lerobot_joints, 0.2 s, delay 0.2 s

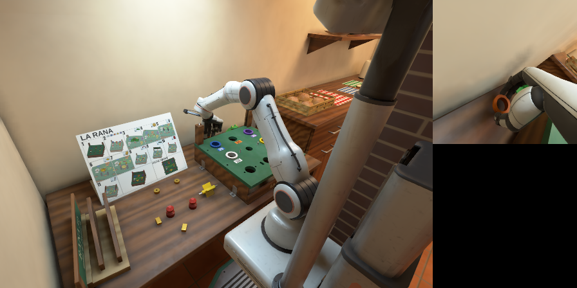R joints 8 40 82 -57 49 68, 768 -197 40, 0 0 -100, 50 -87 0, 50, tips 21 29 176, 34 101 178, 9 100 178, -14 58 82, -31 59 74. Torso joints 386. Base. Camera -142 527 705, 64 -56 -52, -63 -77 5
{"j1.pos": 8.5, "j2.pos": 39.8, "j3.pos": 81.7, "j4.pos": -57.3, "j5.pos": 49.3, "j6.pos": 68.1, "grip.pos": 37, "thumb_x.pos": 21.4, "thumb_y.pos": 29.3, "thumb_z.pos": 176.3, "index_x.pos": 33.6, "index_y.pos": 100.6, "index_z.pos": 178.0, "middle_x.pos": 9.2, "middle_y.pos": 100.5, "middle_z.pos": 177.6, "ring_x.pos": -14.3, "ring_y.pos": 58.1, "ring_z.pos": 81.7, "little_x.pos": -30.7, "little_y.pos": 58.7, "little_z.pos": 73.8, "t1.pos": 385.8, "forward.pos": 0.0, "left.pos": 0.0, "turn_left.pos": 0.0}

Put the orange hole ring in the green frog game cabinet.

{"j1.pos": 9.5, "j2.pos": 30.5, "j3.pos": 86.7, "j4.pos": -54.9, "j5.pos": 52.4, "j6.pos": 62.0, "grip.pos": 26, "thumb_x.pos": 23.3, "thumb_y.pos": 54.4, "thumb_z.pos": 170.6, "index_x.pos": 31.8, "index_y.pos": 86.6, "index_z.pos": 175.0, "middle_x.pos": 8.9, "middle_y.pos": 89.3, "middle_z.pos": 173.8, "ring_x.pos": -14.3, "ring_y.pos": 60.3, "ring_z.pos": 79.3, "little_x.pos": -30.3, "little_y.pos": 58.9, "little_z.pos": 72.8, "t1.pos": 385.8, "forward.pos": 0.2, "left.pos": 0.0, "turn_left.pos": 0.0}
